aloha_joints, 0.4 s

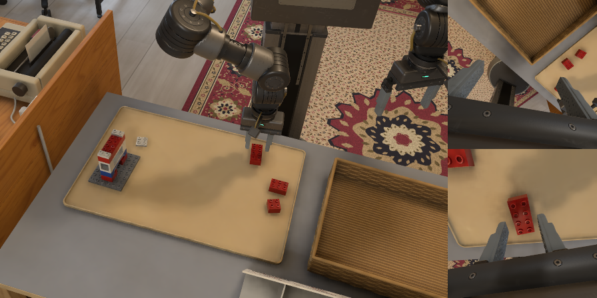R joints 90 18 -115 114 -67 -10 10, 423 -136 56, 0 0 -100, -9 -100 0, 45. L joints 138 11 -139 102 -44 39 -166, 527 161 333, 0 0 -100, 31 -95 0, 110. Torso joints 758. Camera 1373 -275 1087, -67 3 -74, -3 100 7
[2.409, 0.188, -2.432, 1.776, -0.769, 0.680, -2.897, 1.00, 1.573, 0.307, -2.010, 1.993, -1.170, -0.169, 0.174, 0.41, 0.758]

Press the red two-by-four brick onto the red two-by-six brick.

[2.409, 0.189, -2.432, 1.776, -0.769, 0.680, -2.898, 1.00, 1.526, 0.299, -2.027, 1.950, -1.150, -0.204, 0.139, 0.41, 0.758]
